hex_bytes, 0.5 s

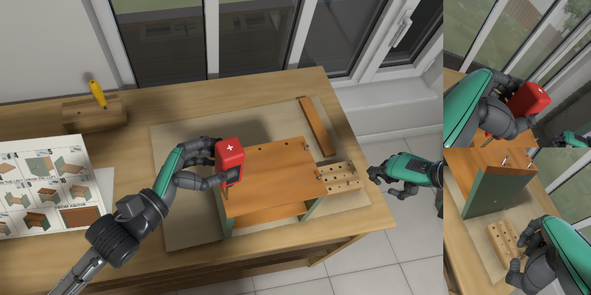R 402 691 287, 0 100 -1, -74 0 68, 10, tips 17 29 106, 18 65 108, 7 43 74, -10 41 66, -21 39 59. L 10 481 249, 95 23 22, 20 8 -98, 35, tips 25 -21 124, 24 -72 126, 4 -70 125, -12 -68 121, -28 -65 109. Base. Camera 880, 1 87 50, 100 -1 0

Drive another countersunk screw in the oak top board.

800800800800800800E618008008008008008008008008008008008008008008007FB800801800800800CB1800800800800800800800800800800800800800800800800800800
